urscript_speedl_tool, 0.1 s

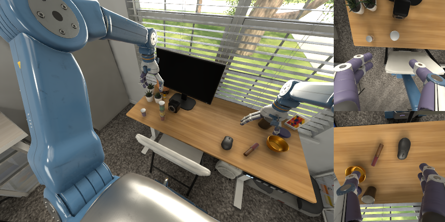R 473 498 326, 0 100 0, -88 0 47, 126, tips 0 -75 146, 12 74 147, -12 74 147. L -83 375 514, 1 100 -1, 88 -1 -48, 82, tips 0 54 146, 12 -45 147, -12 -45 147. Camera 714, -1 75 66, 100 1 0

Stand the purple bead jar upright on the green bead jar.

speedl(in_tool([0.000, 0.000, 0.000, 0.00, 0.00, 0.00]), a=5) # right
rq_move(0) # right
set_thumb([0.000, 0.000, 0.000]) # right
set_index([0.000, 0.000, 0.000]) # right
set_middle([0.000, 0.000, 0.000]) # right
speedl(in_tool([0.023, -0.200, 0.119, 0.00, 0.00, 0.00]), a=5) # left
rq_move(110) # left
set_thumb([0.000, -0.032, 0.000]) # left
set_index([0.000, 0.023, 0.000]) # left
set_middle([0.000, 0.023, 0.000]) # left
